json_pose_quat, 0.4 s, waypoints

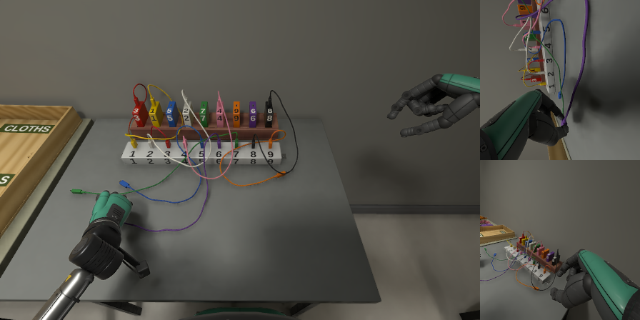R 423 -301 294, 2 57 -82, 90 34 26, 13, tips 15 27 125, 15 67 126, 6 44 74, -10 40 66, -22 39 59. L 366 343 36, 26 74 -62, -94 33 0, 3, tips 15 -33 124, 16 -58 126, 6 -44 66, -10 -41 59, -21 -40 53. Base. Head 0 48. Camera 99 0 579, 63 0 -77, 0 -100 0
{"right": {"position": [0.423, -0.301, 0.294], "rotation": [0.151, -0.513, -0.804, -0.260], "gripper": 0.013, "thumb": [0.015, 0.027, 0.125], "index": [0.015, 0.067, 0.126], "middle": [0.006, 0.044, 0.074], "ring": [-0.010, 0.040, 0.066], "little": [-0.022, 0.039, 0.059]}, "left": {"position": [0.366, 0.343, 0.036], "rotation": [0.353, -0.519, 0.737, 0.251], "gripper": 0.003, "thumb": [0.015, -0.033, 0.124], "index": [0.016, -0.058, 0.126], "middle": [0.006, -0.044, 0.066], "ring": [-0.010, -0.041, 0.059], "little": [-0.021, -0.040, 0.053]}, "base": [0.000, 0.000, 0.000], "head": [-0.001, 0.836]}

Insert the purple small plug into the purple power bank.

{"right": {"gripper": 0.012, "thumb": [0.015, 0.028, 0.125], "index": [0.015, 0.066, 0.126], "ring": [-0.010, 0.040, 0.065], "little": [-0.021, 0.039, 0.058]}, "left": {"position": [0.368, 0.342, 0.048], "gripper": 0.000, "thumb": [0.016, -0.045, 0.120], "index": [0.018, -0.046, 0.122], "middle": [0.006, -0.044, 0.065], "ring": [-0.010, -0.042, 0.058], "little": [-0.021, -0.041, 0.053]}, "head": [-0.003, 0.833]}
